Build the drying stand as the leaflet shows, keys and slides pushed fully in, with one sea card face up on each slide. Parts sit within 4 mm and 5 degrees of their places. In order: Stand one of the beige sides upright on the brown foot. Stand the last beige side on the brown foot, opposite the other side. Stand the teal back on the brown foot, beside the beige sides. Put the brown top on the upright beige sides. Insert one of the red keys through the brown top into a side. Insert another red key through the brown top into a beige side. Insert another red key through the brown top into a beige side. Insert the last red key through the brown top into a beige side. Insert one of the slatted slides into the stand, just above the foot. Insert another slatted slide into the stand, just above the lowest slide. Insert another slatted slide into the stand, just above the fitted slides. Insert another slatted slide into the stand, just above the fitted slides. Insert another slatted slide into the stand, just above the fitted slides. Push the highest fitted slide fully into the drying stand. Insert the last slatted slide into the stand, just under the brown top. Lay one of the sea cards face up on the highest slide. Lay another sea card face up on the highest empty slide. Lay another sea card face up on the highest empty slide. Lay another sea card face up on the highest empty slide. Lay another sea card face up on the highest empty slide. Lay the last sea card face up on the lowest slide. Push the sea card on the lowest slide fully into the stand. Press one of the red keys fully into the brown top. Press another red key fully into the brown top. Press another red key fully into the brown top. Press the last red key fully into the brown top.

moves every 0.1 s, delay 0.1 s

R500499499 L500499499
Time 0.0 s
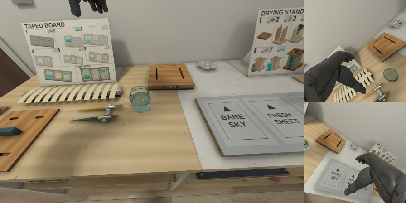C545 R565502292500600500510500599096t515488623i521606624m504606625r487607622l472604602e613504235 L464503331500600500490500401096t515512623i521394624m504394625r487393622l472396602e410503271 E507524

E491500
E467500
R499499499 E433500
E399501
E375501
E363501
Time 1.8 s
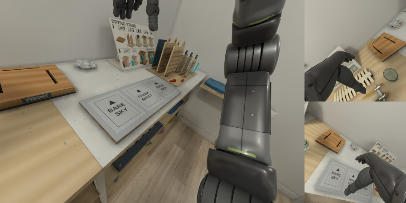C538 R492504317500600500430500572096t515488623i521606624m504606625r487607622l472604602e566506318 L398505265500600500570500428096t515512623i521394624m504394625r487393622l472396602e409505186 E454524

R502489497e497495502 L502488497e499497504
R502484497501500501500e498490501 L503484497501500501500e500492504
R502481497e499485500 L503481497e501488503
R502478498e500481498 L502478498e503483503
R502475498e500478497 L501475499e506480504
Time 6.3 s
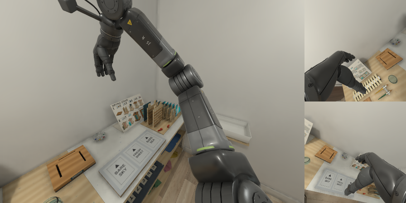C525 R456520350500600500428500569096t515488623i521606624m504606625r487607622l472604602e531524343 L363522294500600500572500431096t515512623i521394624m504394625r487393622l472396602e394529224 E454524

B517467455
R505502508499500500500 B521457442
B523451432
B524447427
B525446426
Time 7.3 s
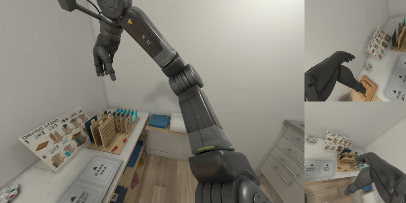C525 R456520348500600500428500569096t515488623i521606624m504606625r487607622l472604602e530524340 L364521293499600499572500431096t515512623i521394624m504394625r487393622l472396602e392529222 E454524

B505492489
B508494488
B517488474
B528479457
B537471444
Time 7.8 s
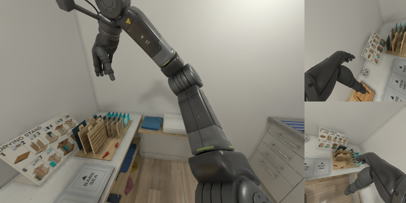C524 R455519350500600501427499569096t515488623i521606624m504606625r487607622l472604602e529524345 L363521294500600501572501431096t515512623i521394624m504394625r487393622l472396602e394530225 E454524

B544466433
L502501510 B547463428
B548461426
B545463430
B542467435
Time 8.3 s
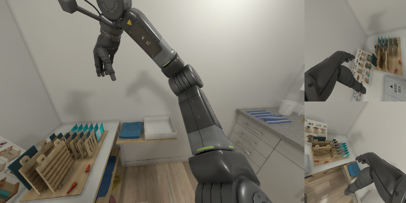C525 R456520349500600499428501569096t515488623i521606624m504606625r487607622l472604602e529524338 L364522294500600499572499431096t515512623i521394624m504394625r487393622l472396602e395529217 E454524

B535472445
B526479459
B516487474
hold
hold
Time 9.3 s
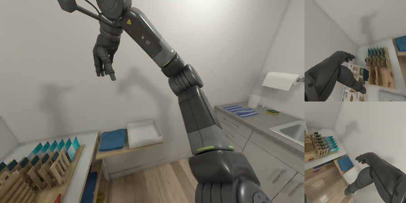C525 R455520350500600500428500569096t515488623i521606624m504606625r487607622l472604602e531524342 L363522295500600500572500431096t515512623i521394624m504394625r487393622l472396602e393529225 E454524

hold
hold
hold
hold
E509501
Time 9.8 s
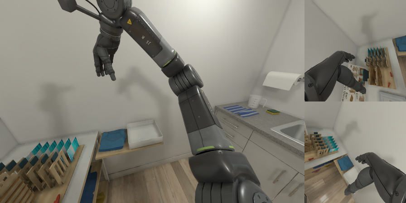C525 R456520349500600500428500569096t515488623i521606624m504606625r487607622l472604602e531524342 L364521294500600500572500431096t515512623i521394624m504394625r487393622l472396602e393530225 E454524

E528505
E557511
E589517
E618523
E641527
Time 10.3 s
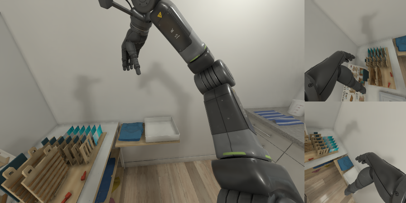C528 R487519357500600500447500585096t515488623i521606624m504606625r487607622l472604602e558523331 L384521326500600500553500415096t515512623i521394624m504394625r487393622l472396602e396528251 E468527

L500499498 E658531
E666532
E666532
E655530
E638527
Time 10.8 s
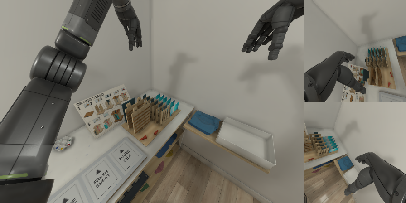C538 R594515319500600500534500594096t515488623i521606624m504606625r487607622l472604602e618519247 L507517381500600500466500406096t515512623i521394624m504394625r487393622l472396602e455525326 E520537

E613522
E583516
E549509
hold
hold
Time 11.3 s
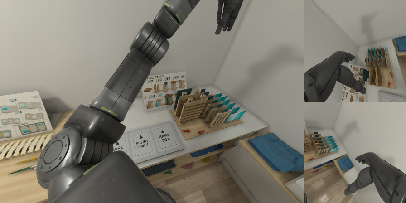C542 R623513273500600500570500572096t515488623i521606624m504606625r487607622l472604602e615517198 L569515366500600500430500428096t515512623i521394624m504394625r487393622l472396602e499523337 E545542

hold
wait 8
L497498499
hold
hold
hold
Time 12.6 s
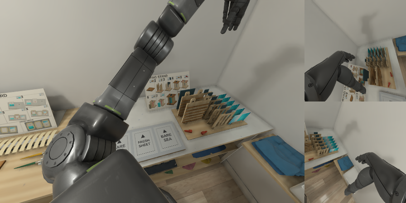C542 R624513271500600500571500571096t515488623i521606624m504606625r487607622l472604602e615517196 L571515365500600500429500430096t515512623i521394624m504394625r487393622l472396602e501523337 E546542

hold
Lr500502500
Li501500500m501500500r500520501l501508504
Li502500500r501552487l503537506
Lm502500500r502563458l507561486
Li502500500r502544447l507556457
Lr502516459l505528452
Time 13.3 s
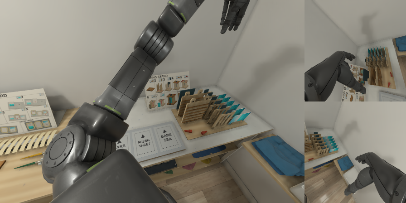C542 R624513271500600500571500571096t515488623i521606624m504606625r487607622l472604602e615517196 L571515365500600500429500430096t515512623i523395624m505394625r488444609l474433608e501523337 E546542

Lr501502485l501504471
Lr500500498l500499493
L499500499t500498501i500506501m500503500r500500497l500500497
L501508500502502500500t500492501i500511501m500508500l500500498
L504517500505505500500t500489501i500514501m500512500
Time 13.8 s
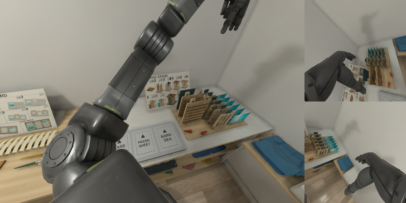C542 R624513271500600500571500571096t515488623i521606624m504606625r487607622l472604602e615517196 L571515365500600500429500430096t515512623i524396625m506394625r490460569l479461562e501523337 E546542

L507530501508509500500t500488501i500512500m500512500
L509540502510511499500t500488500i500511500m500512500
L509549502511513499500t500488500i500511500m500512500
L509552501511515500500t500488500i500510500m500512500
L508552499511516500500t500489500i500504500m500510500
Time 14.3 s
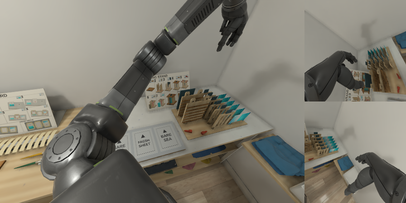C542 R624513271500600500571500571096t515488623i521606624m504606625r487607622l472604602e615517196 L575532366501599515419510442065t515494624i524416626m506412625r490460566l479461560e497538345 E546542

L507552499511517500500t500496500i500504500m500505500e481540512
Re500500501 L505551499510517500500t500497500i500502500m500503500e479536510
L504549499509517500500e480534507
L504547499508518499500t500492499i500505499m500505499r500499498l500500498e480533505
L503544499508518500500t500499500i500501500m500501500r500499500l501500500
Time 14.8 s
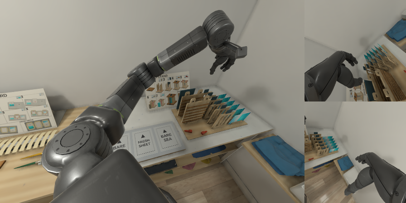C542 R624513271500600500571500571096t515488623i521606624m504606625r487607622l472604602e615517196 L580561366509594533405518475047t515485624i524423626m506422625r490460566l479461560e485562351 E546542

L501542500508518500500i500499500l501500500
L501537499507518500500r500500501l500500501
R499499499 L500533500506518500500t500501500
L500530501506519501500
L500527502506519501500
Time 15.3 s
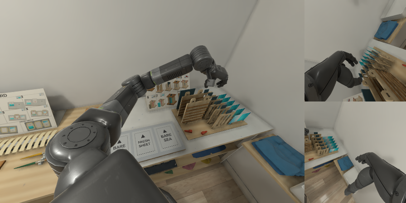C542 R624513271500600500571500571096t515488623i521606624m504606625r487607622l472604602e615517196 L582579367520590540402519506046t515484624i524423625m506423625r490459566l479461560e478572351 E546542

L499524502505519501500
L499521502504519501500
L499517503504519501500
L499516504504519502500
L498513504504519502500
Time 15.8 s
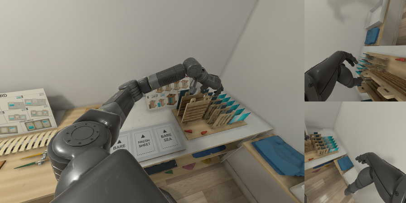C542 R624513271500600500571500571096t515488623i521606624m504606625r487607622l472604602e615517196 L582592368531587539409515540046t515484624i524423625m506423625r490459566l479461560e474577351 E546542

L498511504503520502500
L498510505503520502500
L497508505502520503500
L496507505502519503500
L496506505502520504500
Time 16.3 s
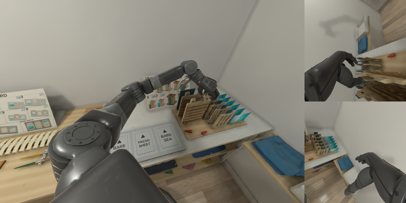C542 R624513271500600500571500571096t515488623i521606624m504606625r487607622l472604602e615517196 L582598371541586530430508571046t515484624i524423625m506423625r490459566l479461560e479578350 E546542

L495507506502519504500
L494507505501519504500
L492508505501519505500
L491508505501518506500
L491509504501516506500
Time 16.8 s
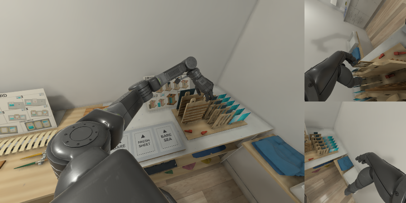C543 R624513271500600500571500571096t515488623i521606624m504606625r487607622l472604602e615517196 L579602373543588518455503589046t515484624i524423625m506423625r490459566l479461560e487575348 E546542

L492507502500512504500
L493505501500509503500
L495502500500505502500
hold
hold
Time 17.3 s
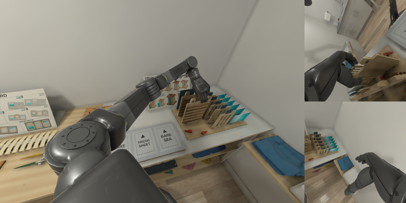C543 R624513271500600500571500571096t515488623i521606624m504606625r487607622l472604602e615517196 L576606375540591510474500597046t515484624i524423625m506423625r490459566l479461560e495571346 E546542

hold
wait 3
L500504498t500495500i500505500m500505500
L500510496
L500518496t500495500i500505500m500505500
L499521498t500496500i500505500m500505500
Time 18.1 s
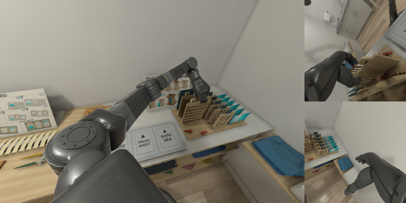C542 R624513271500600500571500571096t515488623i521606624m504606625r487607622l472604602e615517196 L576608374539591510474500597039t515481624i524426625m506427625r490459566l479461560e496572346 E546542

L499519499t500496500i500505500m500505500
L499512499t500496500i500505500m500505500
L499505499t500496500i500505500m500505500
L499501499t500496500i500505500m500505500
Lt500496500i500505500m500505500
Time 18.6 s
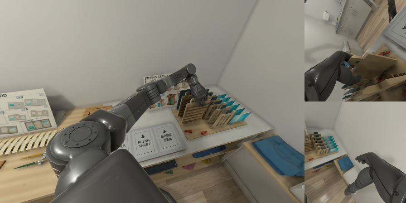C543 R624513271500600500571500571096t515488623i521606624m504606625r487607622l472604602e615517196 L576617374539591510474500597026t515475624i524433625m506434625r490459566l479461560e496576345 E546542

Lt500495500i500505500m500505500
Lt499495500i500505500m500505500
Lt499495500i500506500m500505500
Lt500495500i500506500m500505500
Lt500495500i500506500m500505500
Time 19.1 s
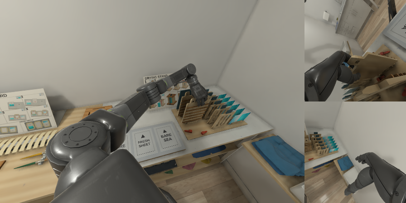C543 R624513271500600500571500571096t515488623i521606624m504606625r487607622l472604602e615517196 L576616374539591510474500597011t515468625i524442626m506442626r490459566l479461560e496576345 E546542

Lt500495500i500506500m500505500
Lt500498499i500502499
Lt501493498i499504498m500502498r500500499l500500499
Lt501487495i498506497m500504497r500500497l501500497
Lt502483494i498508497m500505496
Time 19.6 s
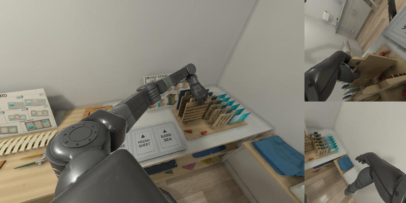C542 R624513271500600500571500571096t515488623i521606624m504606625r487607622l472604602e615517196 L576616374540591510474500597007t515467625i524445626m506446626r490459566l478461560e496576345 E546542

Lr500500497
L499498499i498510496m499506497r500500497l501500497
L499491499
L499482499501499500500r500500497e499490504
L498472499t501485495r500500497l500500498
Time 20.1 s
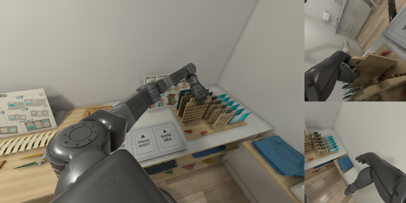C543 R624513271500600500571500571096t515488623i521606624m504606625r487607622l472604602e615517196 L576615374539591510474501597005t515465624i525444626m506446625r490460561l479461555e496575345 E546542

L496470498500500501500
L493476497499499502500r500499497l500499498
L489485495498498503500
L479490493497496505500
L469490490496495507500t503485495r499499499l500499499
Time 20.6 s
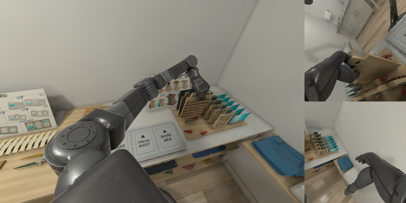C542 R624513271500600500571500571096t515488623i521606624m504606625r487607622l472604602e615517196 L573605372536593510472501596005t514465624i525445626m506445625r491459557l479460552e493571347 E546542

L459489489496493507500
L452489488496492506500e452505510
L448489489497491505500i498507497r500499499l500499499e445503507
L447488491498491503500e444500504
L448488496499490501500
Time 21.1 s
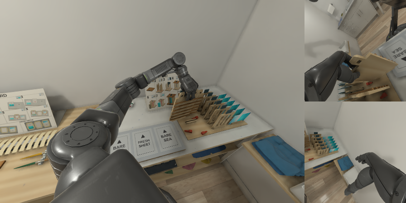C543 R624513271500600500571500571096t515488623i521606624m504606625r487607622l472604602e615517196 L548599367524597509457502590004t515465624i524446625m506445625r490458556l478458551e464574352 E546542

L451488503500488500500
L459487516501486499500
L471486527502485498500
L485488535504486496500
L495489537506488495500
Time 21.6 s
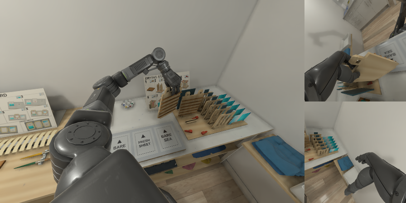C542 R624513271500600500571500571096t515488623i521606624m504606625r487607622l472604602e616517196 L530594375524596516438502579004t515465624i524446625m505445625r490458556l478458551e447572350 E546542

L501491532506491495500
L502493522505493496500
L501496510
hold
hold
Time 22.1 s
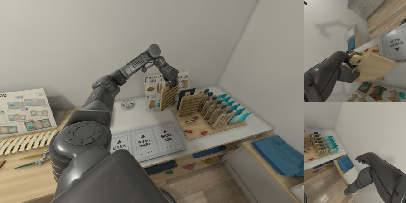C543 R624513271500600500571500571096t515488623i521606624m504606625r487607622l472604602e615517196 L530592388527593526429501571004t515465624i524446625m505445625r490458556l478458551e446571350 E546542

hold
hold
hold
L501498498
L502498497
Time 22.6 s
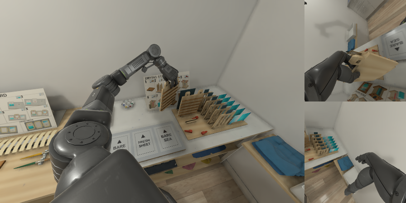C543 R624513271500600500571500571096t515488623i521606624m504606625r487607622l472604602e615517196 L530592388527593526429501571004t515465624i524446625m505445625r490458556l478458551e446571350 E546542

hold
hold
hold
B498501504
B492506516
B482513534
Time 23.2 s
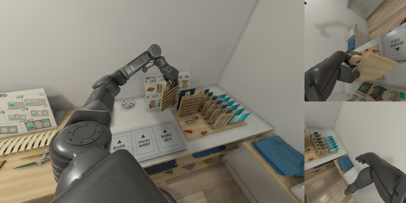C543 R624513271500600500571500571096t515488623i521606624m504606625r487607622l472604602e614517197 L530592387527593526429501571004t515465624i524446625m505445625r490458556l478458551e444571349 E546542

B473518551
Lt501485495m500506497r500499500 B468521561
B466523563
B469521558
B476516544
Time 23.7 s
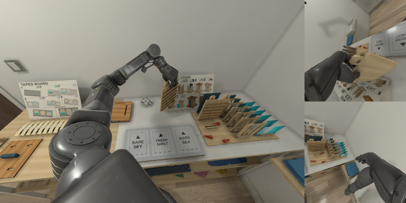C543 R624512271501600500571500571096t515488623i521606624m504606625r487607622l472604602e615517197 L530591387527593526429501571004t515465624i524446625m506445625r490457556l478458551e443571348 E546542

B486509528
B494505513
B494507517
B487516533
B479524551
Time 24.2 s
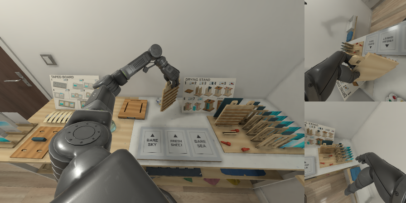C542 R625514271499600500571500570096t515488623i521606624m504606625r487607622l472604602e612518199 L531591387526593526429500571004t515465624i524446625m506446625r490457556l478458551e441571350 E546542

B474529561
B473530563
B475528558
B481522546
B488513529
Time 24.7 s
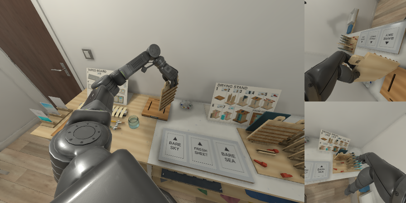C543 R624512271501600500571499571096t515488623i521606624m504606625r487607622l472604602e618517196 L531592387528592526429501571004t515465624i524446625m506445625r490457556l478458551e446571348 E546542

hold
hold
hold
hold
hold
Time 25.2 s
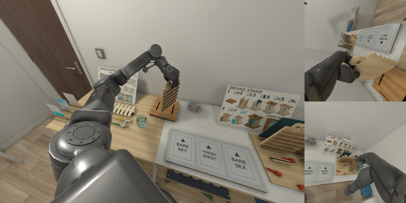C542 R625514271499600500571500570096t515488623i521606624m504606625r487607622l472604602e614517197 L531592387527593526429500571004t515465624i524446625m506445625r490457556l478458551e445571350 E546542

hold
hold
hold
hold
hold
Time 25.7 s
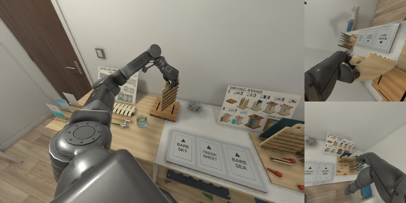C543 R624513271500600500571500571096t515488623i521606624m504606625r487607622l472604602e616517196 L531592387527593526429501571004t515465624i524446625m506445625r490457556l478458551e447571350 E546542

hold
hold
hold
hold
hold
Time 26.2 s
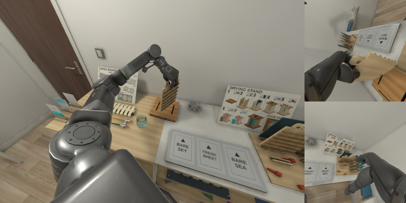C543 R624513271500600500571500571096t515488623i521606624m504606625r487607622l472604602e615517196 L531592387527593526429501571004t515465624i524446625m506445625r490457556l478458551e446571350 E546542

hold
L496501505500497500500
L492504513499494500500
L486509523498489500500
L482512530498486500500
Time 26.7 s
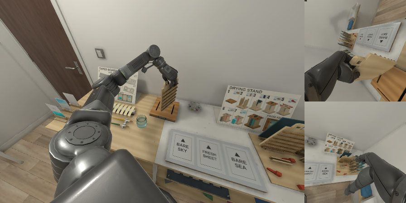C543 R624513271500600500571500571096t515488623i521606624m504606625r487607622l472604602e615517196 L529593390526593527426501568004t515465624i524446625m506445625r490457556l478458551e445571350 E546542

L478515537497483500500
L478515539497482500500
L480515536498483500500
L482513531498485500500
L487509522499489500500
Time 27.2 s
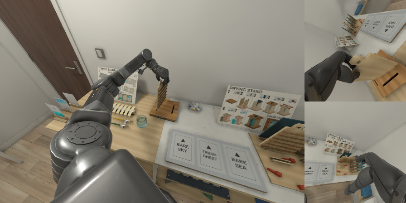C543 R624513271500600500571500571096t515488623i521606624m504606625r487607622l472604602e615517196 L519601409518594528410504544004t515465624i524446625m506445625r490457556l478458551e445572349 E546542

L491506514500493500500
L496508506500497500500
L498511501
L500508498
L500502498
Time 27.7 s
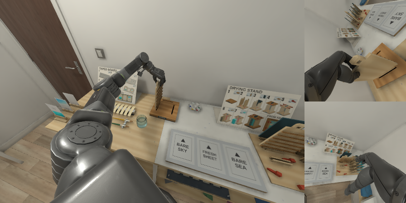C543 R624513271500600500571500571096t515488623i521606624m504606625r487607622l472604602e615517196 L514608416515595528406505534004t515465624i524446625m506445625r490457556l478458551e446574349 E546542

hold
hold
hold
hold
L500497498
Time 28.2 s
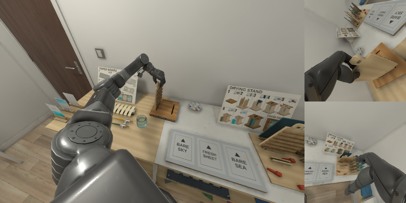C543 R624513271500600500571500571096t515488623i521606624m504606625r487607622l472604602e615517196 L514609416515595528406505534004t515465624i524446625m506445625r490457556l478458551e446574349 E546542

hold
hold
Lt501484495i498507498l501501502
L499497498
hold
